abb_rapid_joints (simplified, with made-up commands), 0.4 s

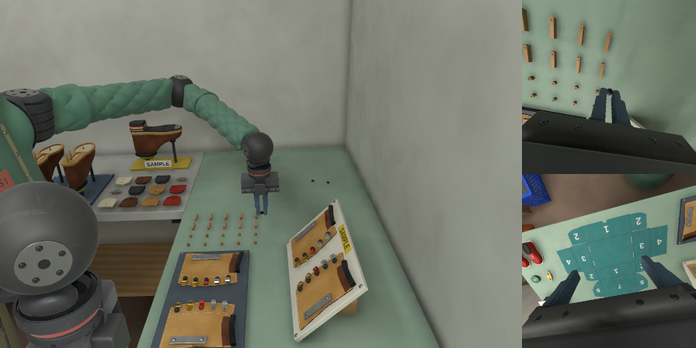R joints 6 105 0 122 106 -87 31, 548 -541 323, 0 0 -100, 0 100 0, 110. L joints 81 56 -93 114 81 -82 -31, 697 271 70, 1 1 -100, 100 1 1, 11. Torso joints 636. Base. Camera 734 -809 707, -3 90 -43, 100 1 -4
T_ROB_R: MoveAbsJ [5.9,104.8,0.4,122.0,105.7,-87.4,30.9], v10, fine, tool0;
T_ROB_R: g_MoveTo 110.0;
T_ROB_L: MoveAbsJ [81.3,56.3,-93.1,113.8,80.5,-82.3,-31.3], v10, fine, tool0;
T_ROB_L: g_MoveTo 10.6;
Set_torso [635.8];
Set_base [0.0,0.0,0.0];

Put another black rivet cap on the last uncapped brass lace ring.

T_ROB_R: MoveAbsJ [5.9,104.8,0.4,122.1,105.7,-87.3,31.0], v10, fine, tool0;
T_ROB_L: MoveAbsJ [80.5,48.5,-93.3,120.0,78.7,-84.0,-17.4], v300, fine, tool0;
T_ROB_L: g_MoveTo 0.0;
